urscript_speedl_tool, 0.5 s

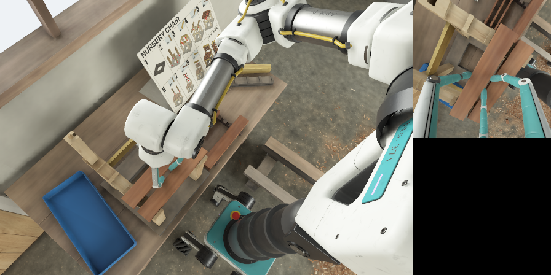R -70 747 221, 0 100 0, 80 0 -61, 44, tips 0 -36 199, 19 16 197, -19 16 198. Base. Camera 966, 7 92 40, 100 -8 0

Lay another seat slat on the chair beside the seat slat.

speedl(in_tool([0.000, -0.001, 0.021, 0.00, 0.00, 0.00]), a=5)
rq_move(212)
set_thumb([0.000, 0.000, 0.000])
set_index([0.000, 0.000, 0.000])
set_middle([0.000, 0.000, 0.000])
set_base([0.000, 0.000, 0.000])
